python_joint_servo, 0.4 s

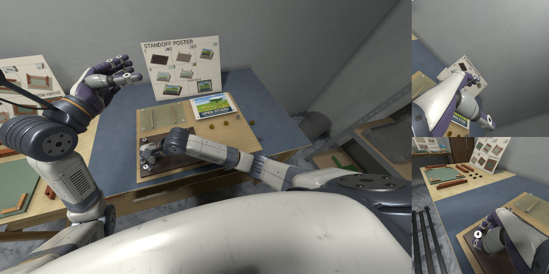R joints 30 10 -59 106 37 -64 43, 393 165 43, -32 44 -84, 81 58 -1, 9, tips 16 29 125, 16 60 126, 7 45 63, -10 43 56, -22 41 51. L joints 23 14 -6 142 36 -69 100, 485 75 398, 32 -95 7, -94 -31 10, 96, tips 15 12 123, 21 -106 124, 4 -106 125, -13 -107 122, -28 -104 102. Torso joints 704. Base. Head -15 56. Camera 118 -18 584, 54 -14 -83, -26 -97 0
right.servo_j([0.531, 0.175, -1.031, 1.854, 0.638, -1.115, 0.751])
right.gripper.move(0.009)
right.move_thumb(0.016, 0.029, 0.125)
right.move_index(0.016, 0.060, 0.126)
right.move_middle(0.007, 0.045, 0.063)
right.move_ring(-0.010, 0.043, 0.056)
right.move_little(-0.022, 0.041, 0.051)
left.servo_j([0.406, 0.241, -0.103, 2.480, 0.628, -1.212, 1.753])
left.gripper.move(0.096)
left.move_thumb(0.015, 0.012, 0.123)
left.move_index(0.021, -0.106, 0.124)
left.move_middle(0.004, -0.106, 0.125)
left.move_ring(-0.013, -0.107, 0.122)
left.move_little(-0.028, -0.104, 0.102)
torso.move(0.704)
base.move(0.000, 0.000, 0.000)
head.move(-0.262, 0.979)

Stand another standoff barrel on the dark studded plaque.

right.gripper.move(0.025)
right.move_thumb(0.015, 0.020, 0.125)
right.move_index(0.016, 0.073, 0.126)
right.move_middle(0.006, 0.044, 0.069)
right.move_ring(-0.010, 0.041, 0.060)
right.move_little(-0.022, 0.040, 0.056)
